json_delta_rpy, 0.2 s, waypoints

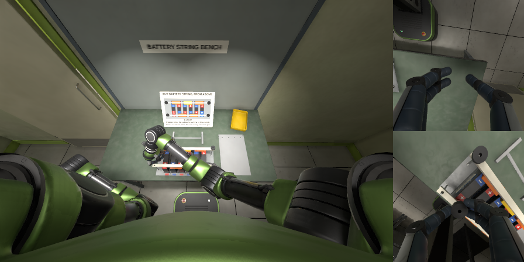R 347 233 1062, 3 -3 -100, 77 -64 4, 20, tips 0 -19 145, 12 18 147, -12 19 146. L 249 587 1051, 0 -1 -100, -3 100 -1, 26, tips 0 22 145, 12 -21 147, -12 -21 147. Base. Head 0 60. Camera 99 3 1834, 50 0 -87, 0 -100 0

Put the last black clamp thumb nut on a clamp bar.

{"right": {"position": {"x": -19.9, "y": 38.6, "z": -10.9}, "rotation": {"roll": -0.1, "pitch": 0.1, "yaw": 8.0}, "grip": 0.04, "thumb": {"thumb_x": 0.0, "thumb_y": 13.9, "thumb_z": -4.9}, "index": {"index_x": 0.0, "index_y": -12.6, "index_z": -4.2}, "middle": {"middle_x": 0.0, "middle_y": -11.7, "middle_z": -3.8}}, "left": {"position": {"x": 0.0, "y": 0.3, "z": -0.2}, "thumb": {"thumb_x": 0.0, "thumb_y": -0.5, "thumb_z": 0.7}, "index": {"index_x": 0.0, "index_y": 0.2, "index_z": 0.0}, "middle": {"middle_x": 0.0, "middle_y": 0.4, "middle_z": -0.1}}, "base": {"forward": 0.1, "left": 0.2, "turn_left": 0.0}, "head": {"pan": 0.0, "tilt": -0.1}}
